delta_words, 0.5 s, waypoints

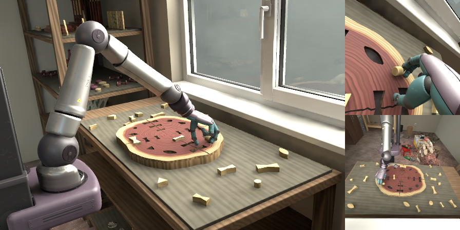R 89 520 1230, 3 100 -6, 98 -2 17, 46, tips 13 17 124, 23 81 126, 7 76 125, -10 41 66, -22 39 60. Base. Camera 582, -2 31 95, 100 6 0

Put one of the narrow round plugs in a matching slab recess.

R left 4 up 3 away 2 tipleft 1 close 2t505500500i501495500m500500500r500500500l501501499 B500500501
